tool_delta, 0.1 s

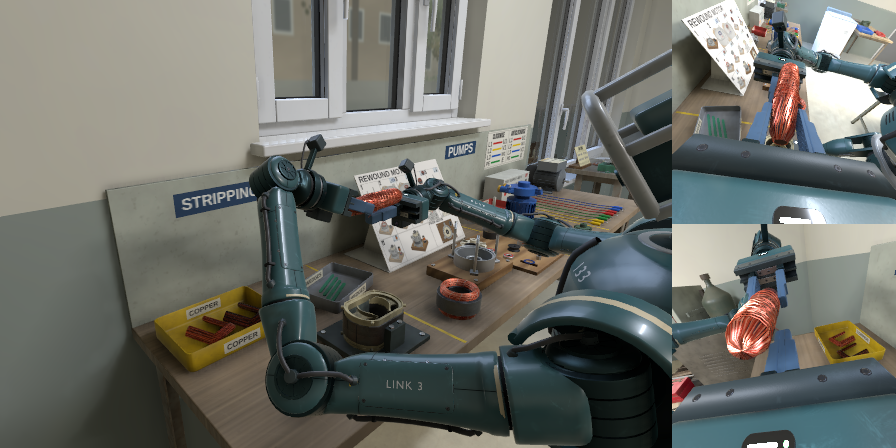R 76 263 805, -74 7 -67, -67 -1 74, 0. L 46 223 758, 69 38 61, 66 1 -75, 34. Base. Camera 521, 0 32 95, 100 0 0

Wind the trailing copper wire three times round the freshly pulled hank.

R502502502499501501500 L497503501498500501466 B500500500
